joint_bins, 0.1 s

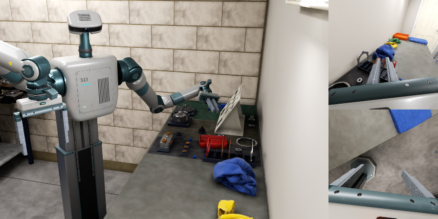R joints -19 131 21 119 123 -69 37, 466 -380 415, 0 0 -100, 0 -100 0, 128. L joints -25 38 72 87 113 -94 -56, 316 682 246, 82 -50 -27, -45 -86 23, 17. Torso joints 856. Base. Camera 1428 -694 880, -71 62 -34, 66 75 1

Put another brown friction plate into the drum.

128 128 128 128 128 128 128 255 135 137 115 124 125 126 122 34 128 128 128 128
